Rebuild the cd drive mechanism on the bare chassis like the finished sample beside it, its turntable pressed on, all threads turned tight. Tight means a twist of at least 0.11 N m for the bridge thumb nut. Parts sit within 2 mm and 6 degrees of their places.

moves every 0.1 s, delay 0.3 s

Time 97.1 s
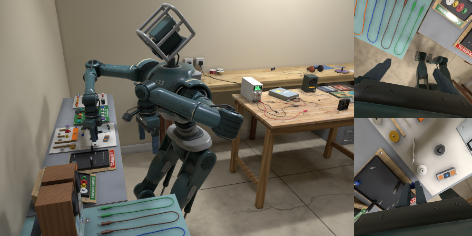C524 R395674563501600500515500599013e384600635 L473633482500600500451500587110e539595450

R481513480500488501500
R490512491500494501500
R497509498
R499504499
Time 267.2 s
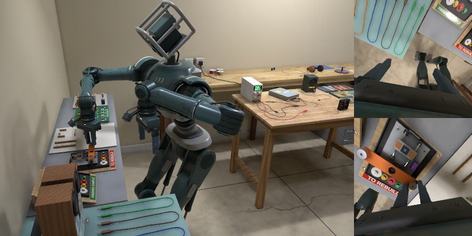C524 R396673554501600501407501537025e384608627 L473633482500600500451500587110e540592450

R500500500500501500490
hold
hold
hold
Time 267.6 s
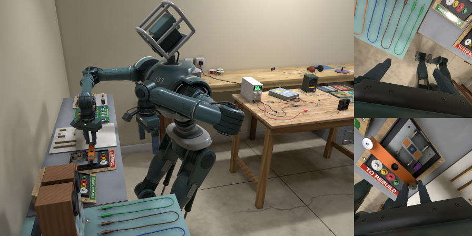C524 R396673554501600501404501527025e384607627 L473633482500600500451500587110e540592450

hold
R500500500500500500496
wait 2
R500500500500523500500e500499499
R500500500500546500500
R500500500500554500500
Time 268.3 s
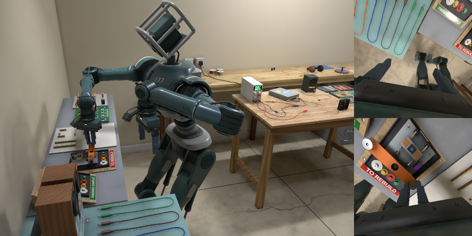C524 R396673554501600500404501528018e384607627 L473633482500600500451500587110e540592450

R500500500500555500500
R500500500500556500500e500501500
R500500500500556500500
R499500500500555500500
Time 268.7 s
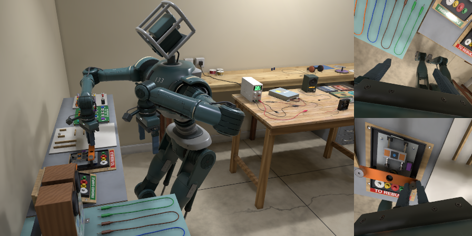C524 R396673553501600500440500580018e384608627 L473633482500600500451500587110e540592450

R499500501500555500500
R499500501500556501500
R500500501501556501500e500501499
R500500501501555500500
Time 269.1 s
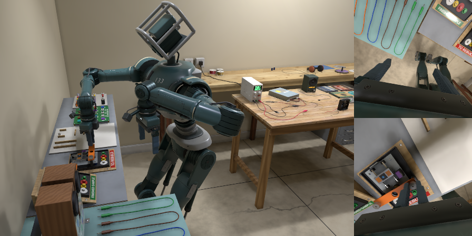C524 R396673553501600500519500598018e384609627 L473633482500600500451500587110e540593450

R500500501500555500500
R500500501500556500500
R500500501500556500500e500500500
R500500501501556500500
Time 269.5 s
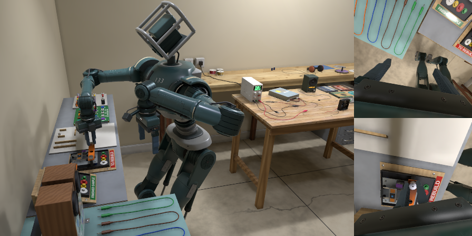C524 R396673553501600500586499552018e384610627 L473633482500600500451500587110e540593450

R500500501501555500500
R500500501500555500500
R500500501500556500500
R500500501500556500500
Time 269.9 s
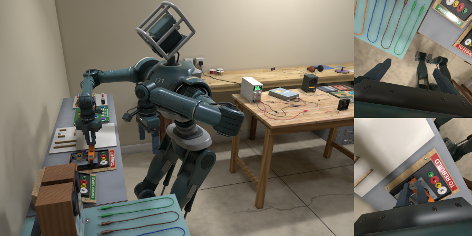C524 R396673553501600500596499471018e384611627 L473633482500600500451500587110e540593450

R500500501501555500500
R501500501501555500500e500501499
R501500501500555500500
R501500501500555500500
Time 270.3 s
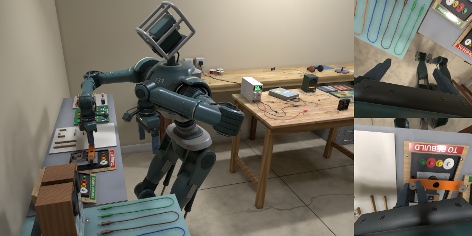C524 R396673553501600500542500409018e384613628 L473633482500600500451500587110e540593450

R501500500500556500500
R501500500500556500500
R501500500500552500500e500501501
R501500500500532499500
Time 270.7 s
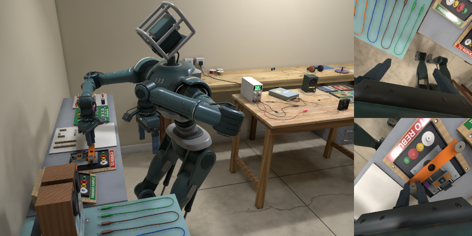C524 R396673553500600500462500408018e384615628 L473633482500600500451500587110e540593450

R500500500500511499510
R500500500500502500507
hold
hold
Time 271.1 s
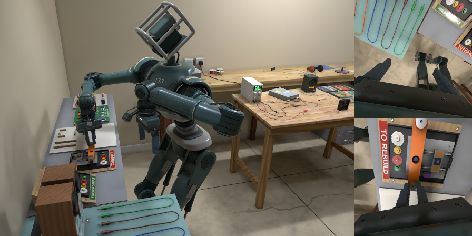C524 R396673554501600500416501446018e384616628 L473633482500600500451500587110e540593450

hold
hold
R500499500500496500500
R500499500500477500500
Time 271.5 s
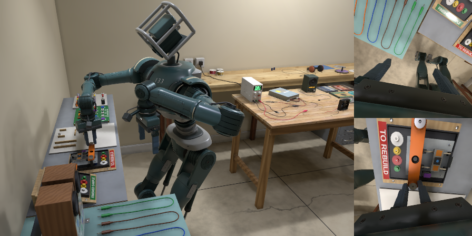C524 R396673554501600500416501446025e384616628 L473633482500600500451500587110e540593450

R500500500500458500500
R500501500500449500500
R500500500500447500500
R500500500500447500500
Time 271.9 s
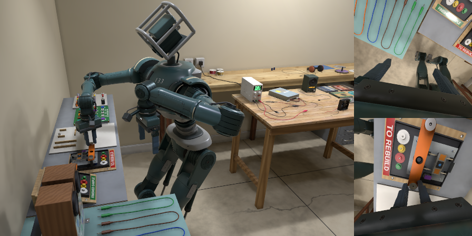C524 R396673554501600500431500428025e384615628 L473633482500600500451500587110e540593450

R500500500500447500500
R500500500500447500500
R500500500500446500500
R500500500500446500500e499492499
